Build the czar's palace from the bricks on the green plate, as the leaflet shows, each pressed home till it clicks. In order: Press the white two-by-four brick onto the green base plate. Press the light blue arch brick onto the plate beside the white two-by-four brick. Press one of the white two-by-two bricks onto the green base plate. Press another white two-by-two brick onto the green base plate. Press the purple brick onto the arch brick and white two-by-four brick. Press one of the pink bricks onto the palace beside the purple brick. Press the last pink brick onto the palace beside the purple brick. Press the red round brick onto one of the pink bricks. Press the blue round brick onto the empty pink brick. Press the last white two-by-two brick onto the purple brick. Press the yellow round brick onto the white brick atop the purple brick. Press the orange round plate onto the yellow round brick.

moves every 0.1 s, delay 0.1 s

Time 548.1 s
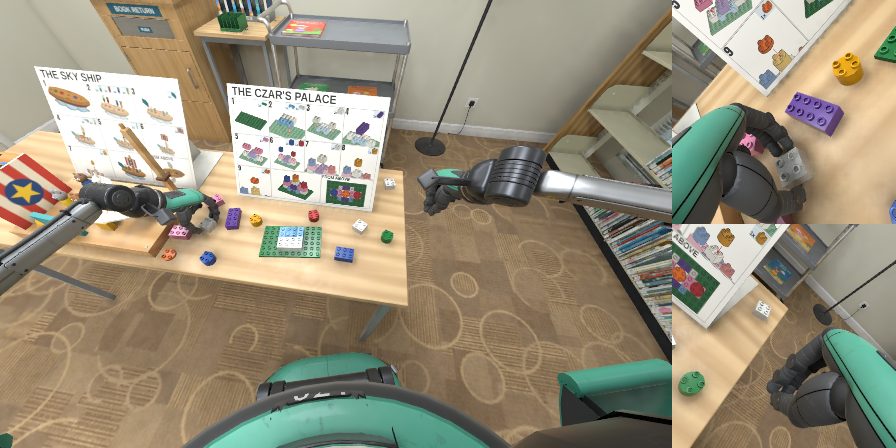C555 R558599329500600500502500600000t515541624i524550625m506550625r490541560l479540555e626533255 L413625339500600499458499409043t515482624i524424625m506424625r490460566l479461560e385566237

Lt500497500i500502500m500503500
Lt500494500i500504500m500505500
Li500504500m500505500
Lt500495500i500504500m500505500
Lt500496500i500504500m500505500
Lt500496500i500504500m500505500
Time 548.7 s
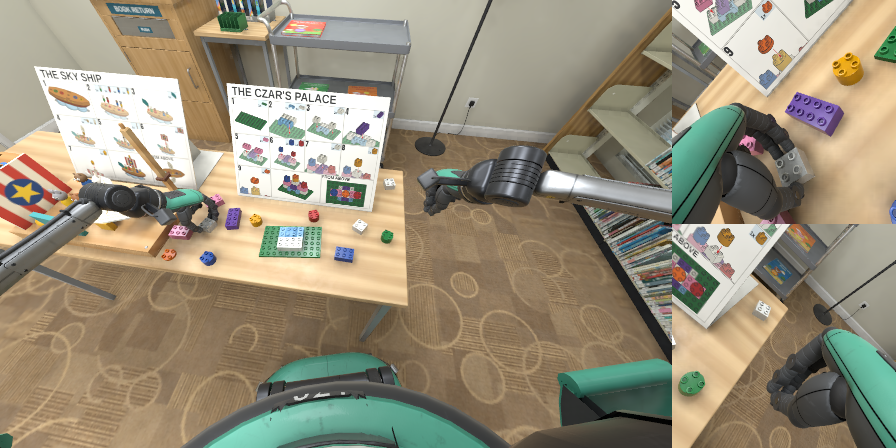C555 R558599329500600500502500600000t515541624i524550625m506550625r490541560l479540555e626533255 L413625339500600499458499409030t515475625i524430625m506431626r490460566l479461560e384566237

Lt500501500i500504500m500500499
Lt500495499i500501500m500503499
L500498500t501486497i499504499m500506498r500500498l500500498
L500488500t502478494i499507498m500510497r500500497l501500497
L503475499501499500500t502478493i499509497m499511496r500500497
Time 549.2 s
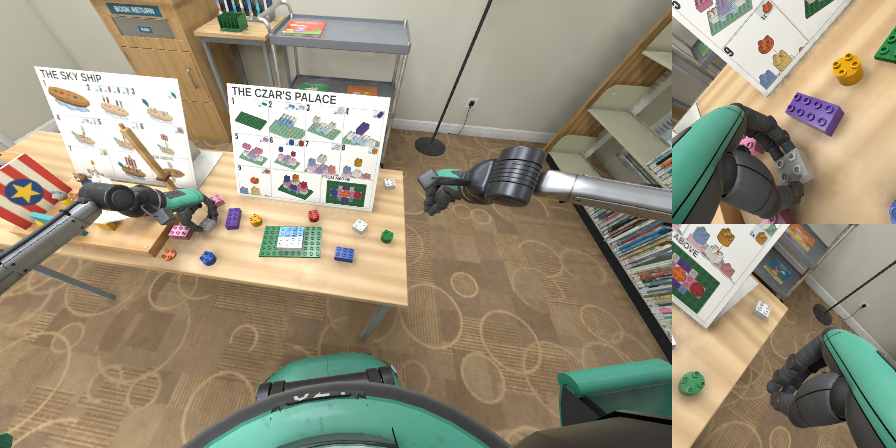C555 R558599329500600500502500600000t515541624i524550625m506550625r490541560l479540555e626533255 L413624339500600499458499409027t515473624i523431625m507432625r490460564l479461558e384565237

L518469495500495500500t502478493i499511497m499512496r500500497l501499497
L535470491500491500500r500500497
L549478488500488500500l500500498
L556486487500485500500r500500497l500500498
L559494486500483500500
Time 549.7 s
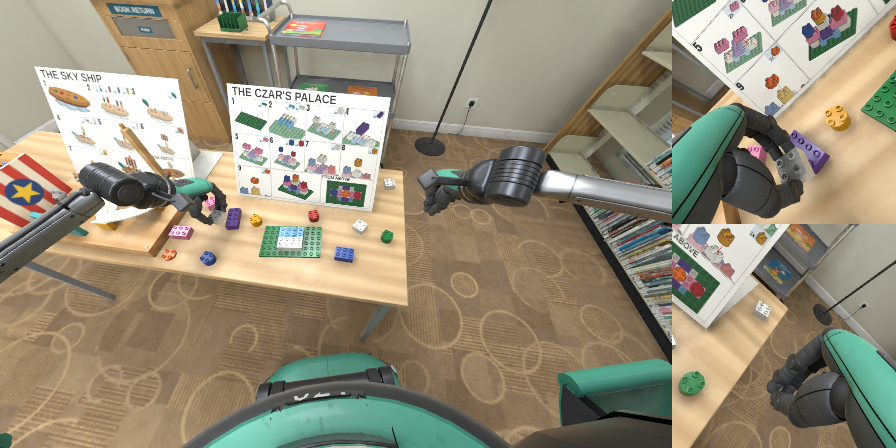C555 R558599329500600500502500600000t515541624i524550625m506550625r490541560l479540555e626533255 L431611335500600500474500404026t515473624i524431625m506432625r490460560l479460554e384565237

L559498486500483500500r500499497l500499498
L557503487500485500500
L551507488501488500500
L535513491501492500500r500499499l500499498
L518517495500496500500e512511504
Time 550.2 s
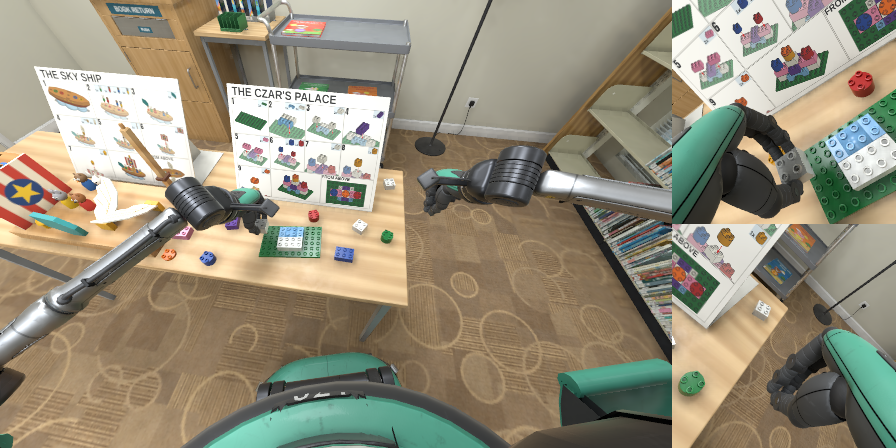C555 R557599329500600500502500600000t515541624i524550625m506550625r490541560l479540555e625533255 L458614328500600501498501400026t515473624i524431625m506432625r490459557l478459552e397579244

L506513498e504504502
Lr499499499e501500501
hold
L500500500
hold
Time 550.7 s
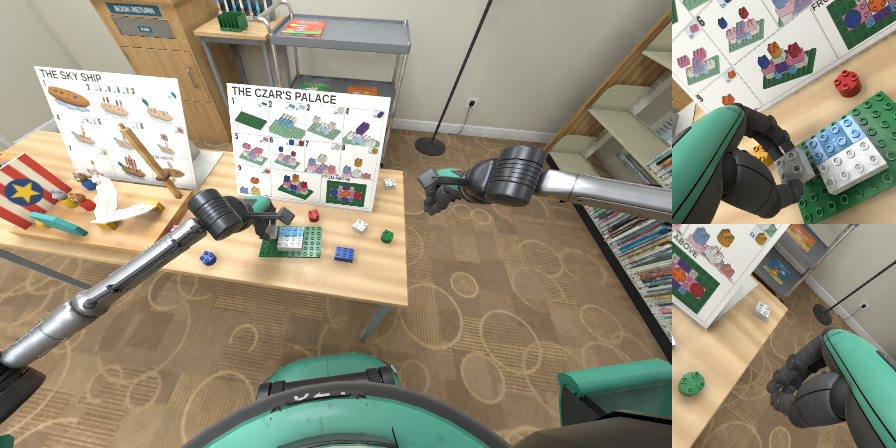C555 R558599329500600500502500600000t515541624i524550625m506550625r490541560l479540555e626533255 L460617328500600501499501400026t515473624i524431625m506432625r489458556l478458551e398580244

L500503499500502500500
L500506498500504501500
L500510498500504501500
L501511499
L502509500
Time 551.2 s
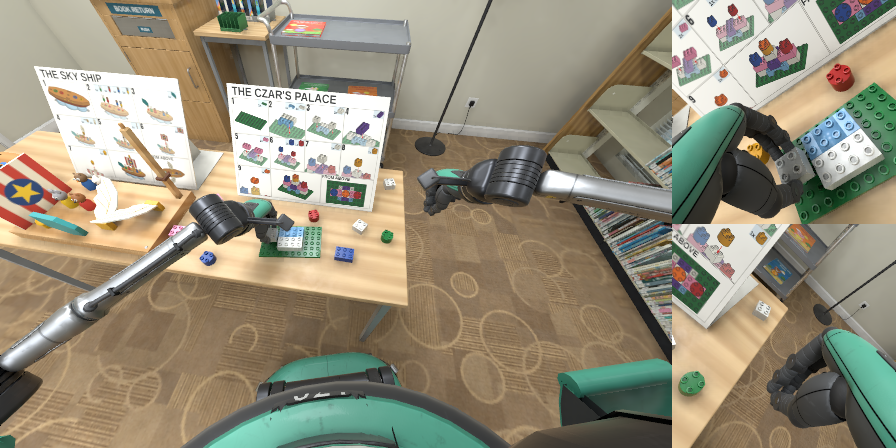C555 R558599329500600500502500600000t515541624i524550625m506550625r490541560l479540555e626533255 L460621327499600501494500400026t515473624i524431625m506432625r489458556l478458551e397580243

L502507500
L501505500
L500504500t501479494r500499500
hold
hold
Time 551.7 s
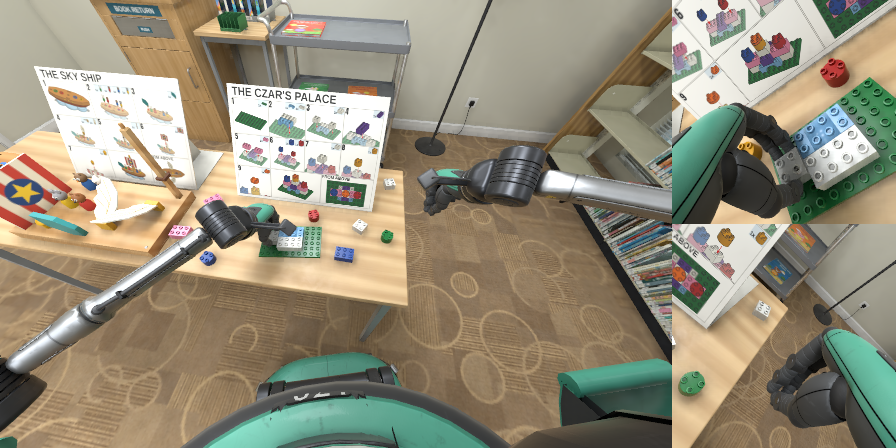C555 R558599329500600500502500600000t515541624i524550625m506550625r490541560l479540555e626533255 L460623328499600501494501400026t515473624i524432625m506432625r490457556l478458551e398581243

L500504499t501474491i499513497m500514495
L500508499t503462483i498519494m499520492l500500501
L500510499t504459481i498521493m499521491
L500511499i497521493m499522491
L500511500l501500500
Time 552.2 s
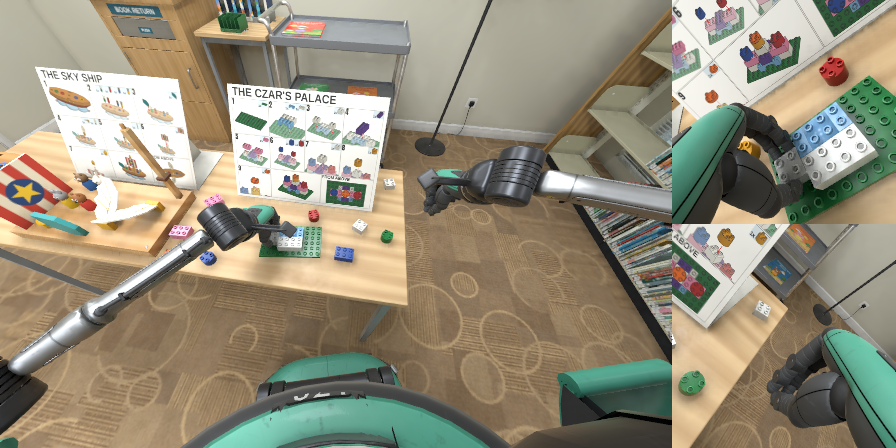C555 R557599329500600500502500600000t515541624i524550625m506550625r490541560l479540555e626533256 L460625328499600502494501400025t515473624i524432625m506433625r490457556l478458551e398581242

hold
L499511499t506458480
hold
L499507499
L499503499
L500503499
L500503499
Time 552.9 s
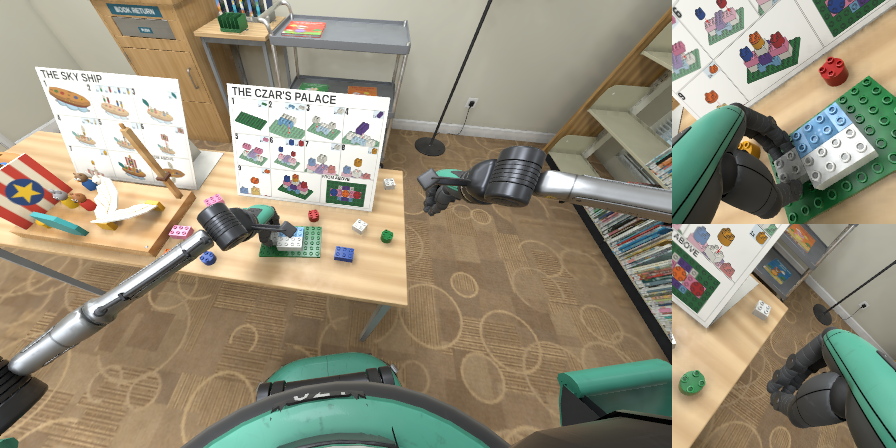C555 R557599329500600500502500600000t515541624i524550625m506550625r490541560l479540555e626533255 L460624328499600501494501400025t515473624i523432625m506433625r490457556l478458551e398581242

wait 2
L500502500t504467487i499516495m499517493
L500501500500500500500t501488497i500506499m500506498
L500500500t500501500i500499500m500499500
L501496500t500501500i499499500
L502484500500501500500t500501500i499498500m500498500
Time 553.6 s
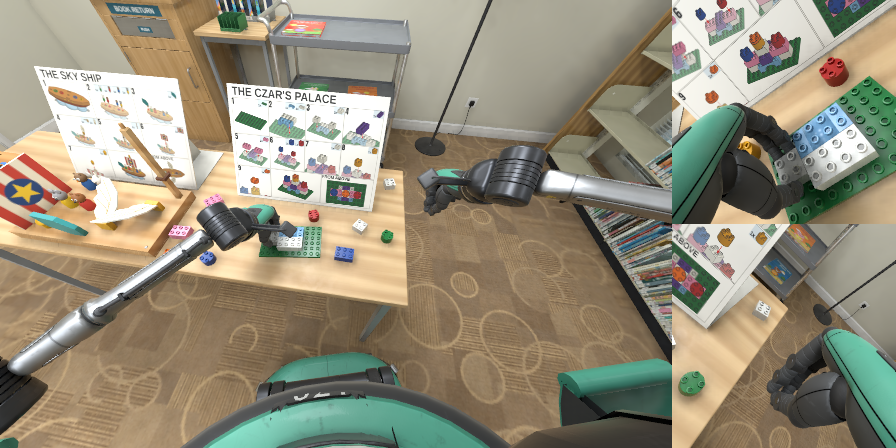C555 R558599329500600500502500600000t515541624i524550625m506550625r490541560l479540555e626533255 L460624328499600501494501400029t515475625i523431625m506431626r490457556l478458551e398581242

L508472502500503500500t500501500i500498500m500498500
L527470505500507500500t500506500i500494500m500495500r500501501l500501501
L549475509499513500500t500509500i501492500m500493500r500500503l500500503e525503534
L563483511499518500500t500506500i501495500m500495500r500501504l500501504e533503539
L567489513500521500500i501499500r500501503
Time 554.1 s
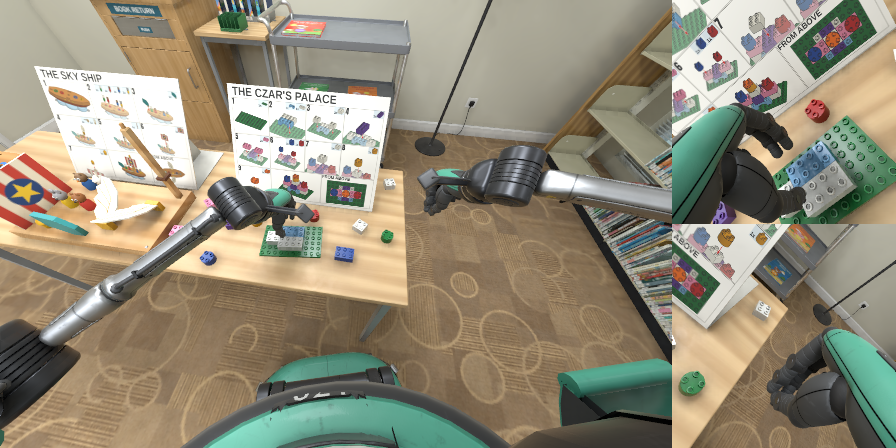C555 R558599329500600500502500600000t515541624i524550625m506550625r490541560l479540555e626533255 L478611331499600501477500403045t515483625i524423625m506424626r490457559l478459554e407581255

L568495512500522499500r501503504l501502505
L568498512500522499500r500502504l501502503
L566503511500520499500i500501500r500501505l501501503
L561507511500517499500r500500502
L545512508500512499500r500500502l500500501
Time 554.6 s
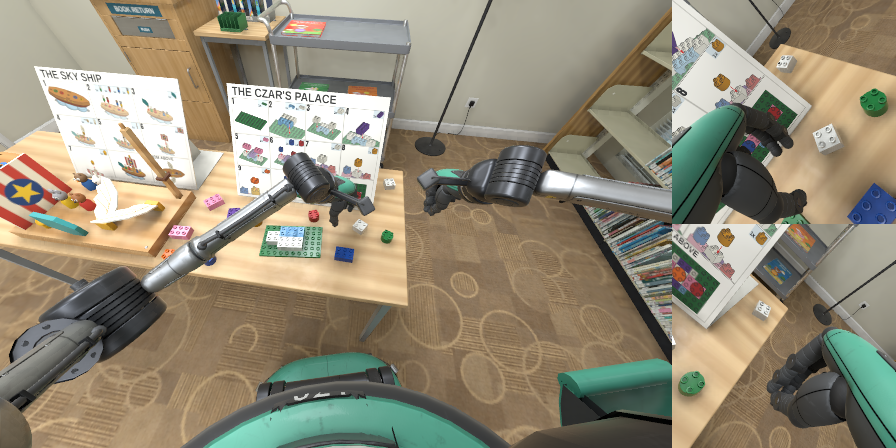C555 R557599329500600500502500600000t515541624i524550625m506550625r490541560l479540555e626533255 L513611337499600500444499417044t515483625i524424625m506424626r490460565l479461559e430581270

L528515505500506499500l500500501
L512512502501502499500
hold
L500501500
L500500500500500500500
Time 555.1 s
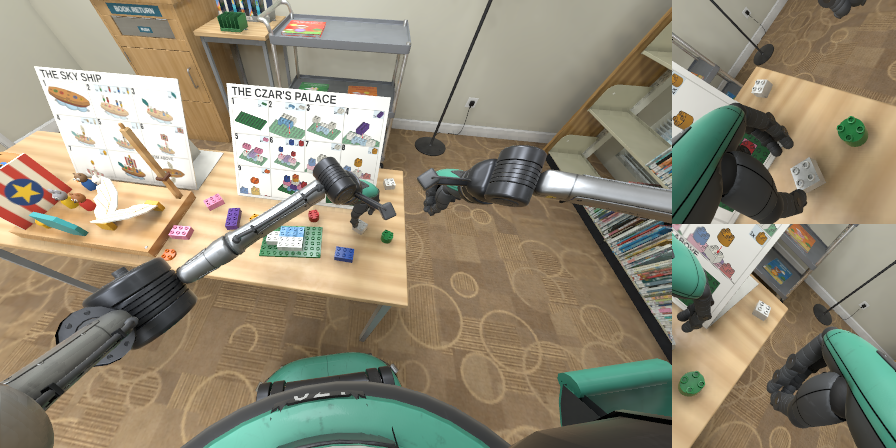C555 R558599329500600500502500600000t515541624i524550625m506550625r490541560l479540555e626533255 L520616338500600500439500421044t515483625i524424625m506424626r490460566l478461560e436581272

hold
L500501500
L500506500
L500513500500501500500
L499519500
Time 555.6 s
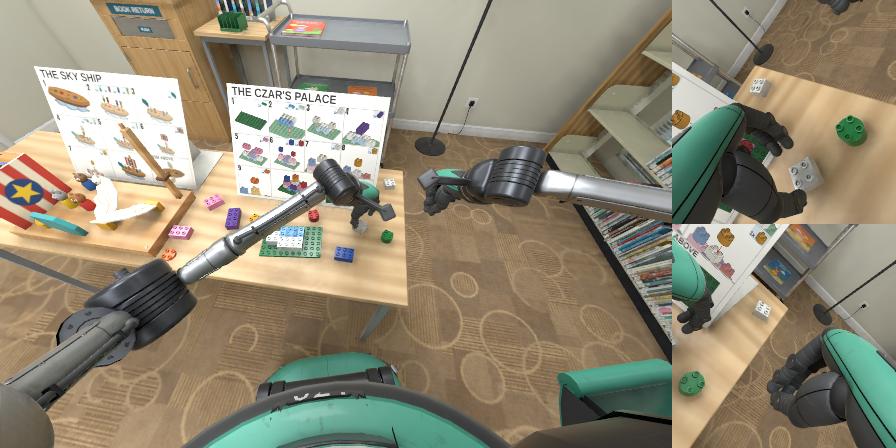C555 R558599329500600500502500600000t515541624i524550625m506550625r490541560l479540555e626533255 L520618338500600500438500421044t515483625i524424625m506424626r490460566l478461560e436581271

L499521500e499503497
L500517500
L500511500
hold
hold
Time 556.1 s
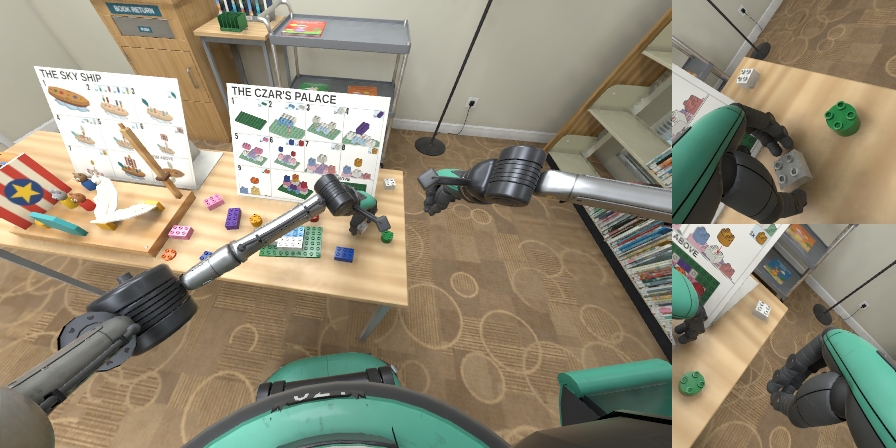C555 R557599329500600500502500600000t515541624i524550625m506550625r490541560l479540555e626533255 L520626338500600500438500422044t515483625i524424625m506424626r490460566l478461560e436583270

L500500500
hold
Lt500497500i500503500m500504500
Lt500494500i500505500m500506500
Li500505500m500506500
Lt500495500i500505500m500506500
Lt500495500i500505500m500506500
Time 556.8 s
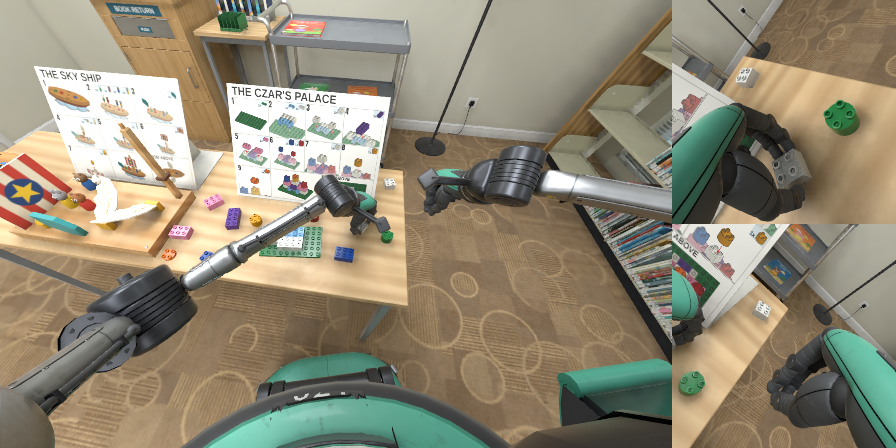C555 R558599329500600500502500600000t515541624i524550625m506550625r490541560l479540555e626533255 L520626338500600500438500421032t515477625i524430625m506431626r490460566l478461560e436583270

Lt500495500i500505500m500506500
Lt500500499i500506500m500501499
Lt501491498i499503499m500505498r500500499l500500499
L500498500t502482496i499506498m500508497r500500497l501500497
L500487500t503475493i498508497m500510496
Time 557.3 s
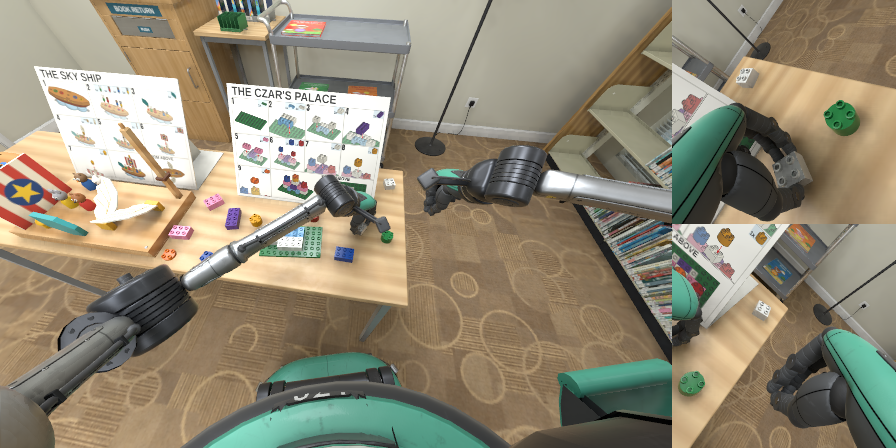C555 R558599329500600500502500600000t515541624i524550625m506550625r490541560l479540555e626533255 L520626338500600500438500421027t515476624i524433625m506434626r490460565l478461559e436583270

L497474499500498500500t502477493i499510497m499511496r500500497l501499497
L482467494500490500500i499511497m499512495r500500497l501499497
L465468489500480500500r500500497
L451478484500473500500r500500497l500500498
L446488482499469500500
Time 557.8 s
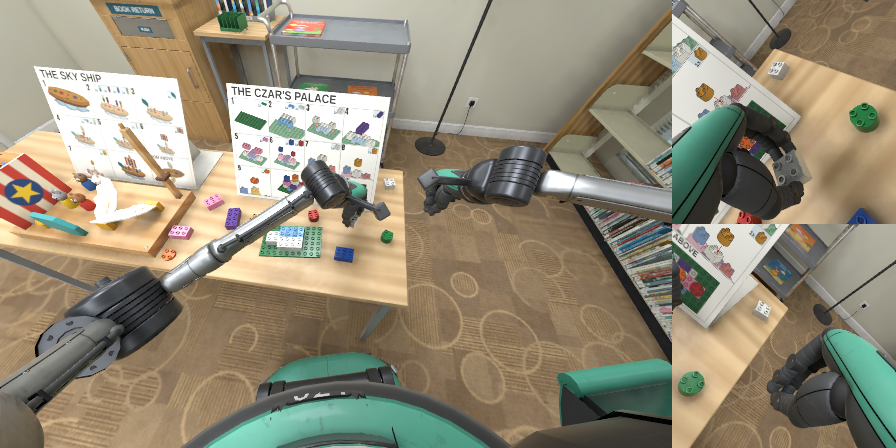C555 R557599329500600500502500600000t515541624i524550625m506550625r490541560l479540555e626533255 L511612335500600501454501411026t515474624i524433625m506434625r490460561l479460555e430582269

L445499482499470500500m500512496r500499497l500500498e470508476
L449507483499474501500e472506476
L464515488500483501500
L480519493500491501500r500499499l500499499
L492515497499496501500
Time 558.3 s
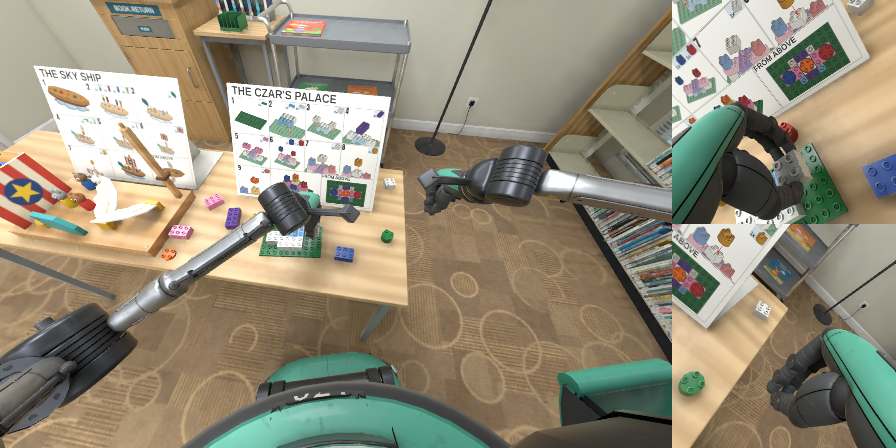C555 R558599329500600500502500600000t515541624i524550625m506550625r490541560l479540555e626533255 L487616327500600501495501400026t515474624i524433625m507433626r490459557l479460552e416587256

hold
Lr499499499l500499499
hold
L500500500
L500503500501501500500
L500506501502503500500
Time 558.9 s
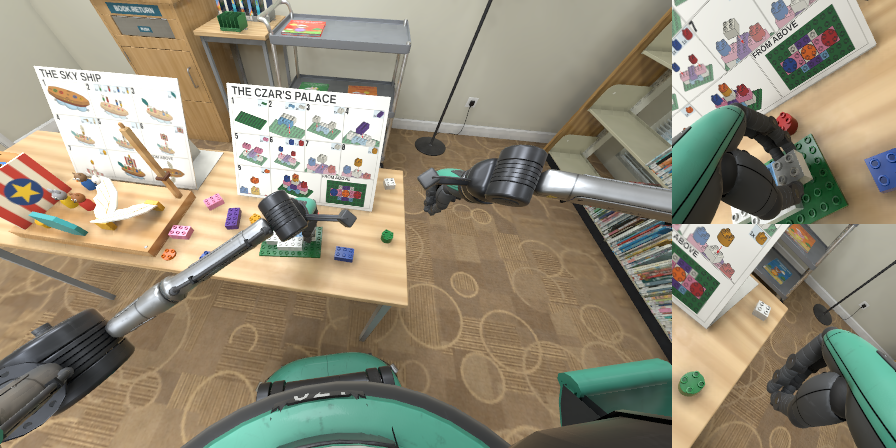C555 R558599329500600500502500600000t515541624i524550625m506550625r490541560l479540555e626533255 L486618327500600500496500400026t515474624i524433625m507433626r490458556l478458551e416587255

L500509500502502500500
L499510500
L499509500
L498507500
L499505500
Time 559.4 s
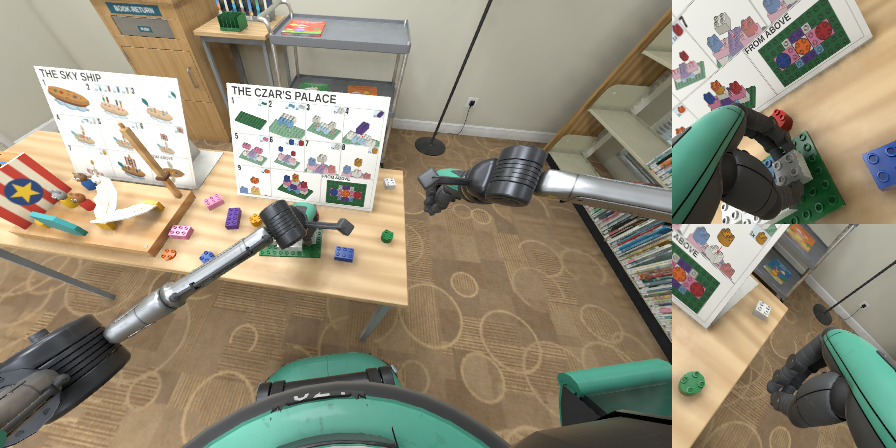C555 R557599329500600500502500600000t515541624i524550625m506550625r490541560l479540555e626533255 L486622327500600502495502400026t515474624i524433625m507433626r490458556l478458551e415588253

L499504500
hold
hold
hold
L500503500t503468488i497517495m499517493r500499500
L500507500t504459482i497521493m498522490
